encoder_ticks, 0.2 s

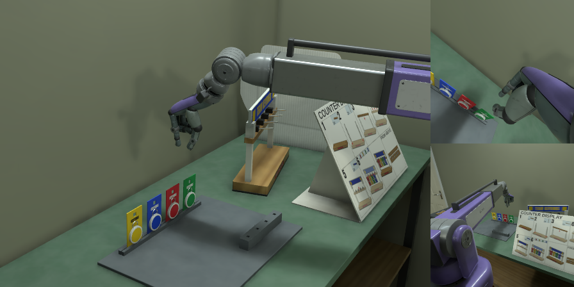R joints -16 92 207 -10 -57 17, 821 207 202, 0 0 -100, 100 2 0, 4, tips 15 31 122, 16 64 122, 6 36 87, -9 31 78, -18 32 70. Torso joints 694. Base. Camera 79 1247 697, 50 -79 -36, -84 -54 2
1867,3100,207,1934,1401,2245,4,15,31,122,16,64,122,6,36,87,-9,31,78,-18,32,70,694,0,0,2048

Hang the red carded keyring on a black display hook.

1840,3064,216,1898,1427,2306,2,15,34,121,16,61,122,6,36,87,-9,31,78,-18,33,70,694,0,0,2048
